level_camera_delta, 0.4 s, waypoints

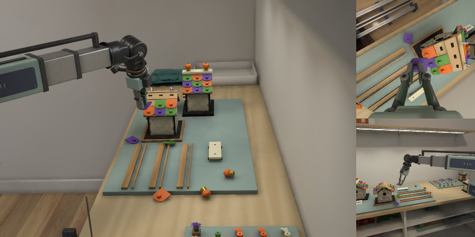R -156 539 1561, 3 93 36, 48 -33 81, 11. Base. Camera 730, -2 36 93, 100 5 0

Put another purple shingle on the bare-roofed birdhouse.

R515505562515457479489
